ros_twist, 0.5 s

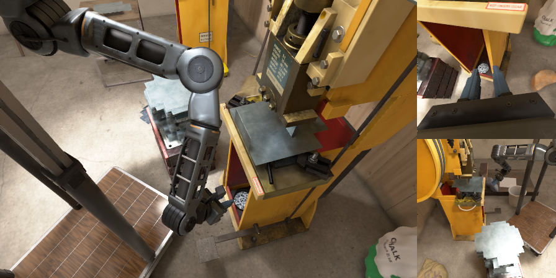R 321 -519 653, 72 -25 -65, -33 -94 0, 28. Camera 30 -631 1373, 53 32 -79, 51 -86 -1

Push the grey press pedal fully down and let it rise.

twist: {linear: {x: -0.054, y: 0.052, z: -0.142}, angular: {x: 0.07, y: 0.03, z: -0.69}}
gripper: {position: 0.011}
